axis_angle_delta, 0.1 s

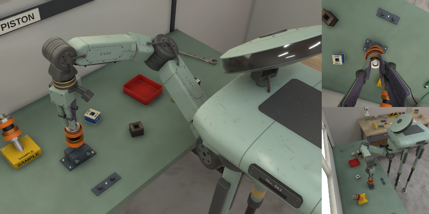R 585 285 183, -1 0 -100, -38 93 0, 18. Base. Camera -133 660 978, 50 -53 -69, -70 -71 4

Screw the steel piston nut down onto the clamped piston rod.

position: 0.0 0.0 0.0; rotation: 0.00 0.00 -1.00 26.9; gripper: 1.1
